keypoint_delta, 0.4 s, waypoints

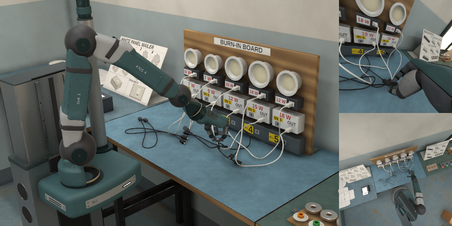R 134 688 1436, 6 94 33, 99 -1 -14, 3, tips 15 35 124, 15 62 125, 6 44 66. Base. Camera 802, -2 38 93, 100 5 0

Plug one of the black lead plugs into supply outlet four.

R538530485490514432482514442t501506498i501494498m500500500
